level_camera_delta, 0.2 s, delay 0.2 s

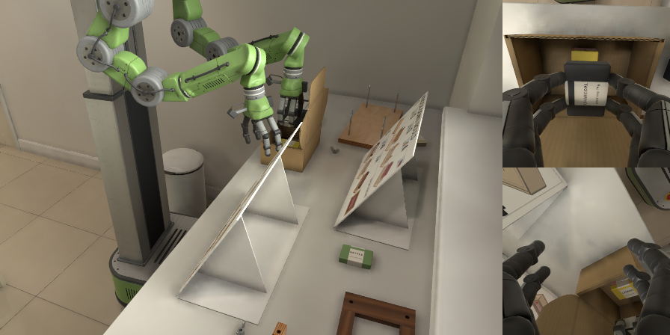R 35 595 1088, 16 99 -6, -49 13 86, 98, tips 19 -57 147, 18 57 146, -18 57 146, -18 -57 147. L 132 595 1259, 0 100 0, 39 0 92, 45, tips 18 31 146, 18 -30 146, -18 -30 146, -18 31 146. Base. Camera 723, 0 53 85, 100 0 0

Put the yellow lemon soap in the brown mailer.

R500500500500500500501t500500500i500500500m500501500r500500500 L504517501500500500485t500474491i500539483m500540483r500460483 B500500500
